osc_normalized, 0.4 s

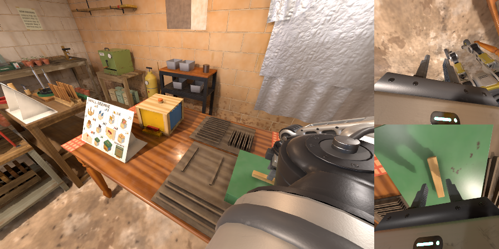R 93 -565 135, 0 0 -100, -26 96 0, 45. L 409 190 328, 0 0 -100, -63 -77 0, 34. Base. Head -46 36. Camera 101 -63 640, 57 -58 -58, -72 -70 0

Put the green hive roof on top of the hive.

[0.000, 0.008, -0.198, 0.000, 0.000, 0.000, 0.18, 0.000, 0.000, 0.000, 0.000, 0.000, 0.000, 0.39, 0.000, 0.000, 0.000, 0.000, 0.000]
